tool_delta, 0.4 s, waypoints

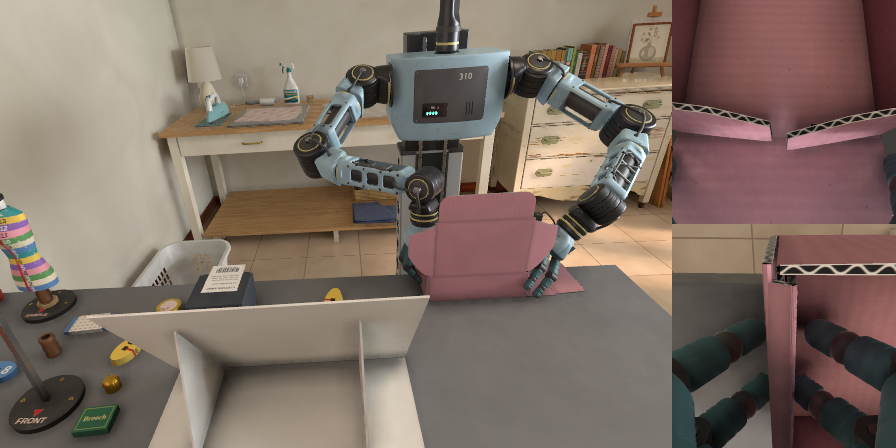R 168 549 753, 0 100 -8, 100 0 1, 20, tips 19 -17 130, 19 19 128, -19 9 129, -19 -12 130. L 386 551 754, -69 72 -1, -1 0 100, 112, tips 18 74 127, 19 -79 124, -19 -73 126, -19 69 128. Base. Camera 1332, -3 47 88, 100 6 0

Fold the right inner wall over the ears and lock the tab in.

R499500499500511500499t500500500i500500500m500492497r500509496 L498500502500500500499t501497502i501509505m499505502r500493503 B500500500
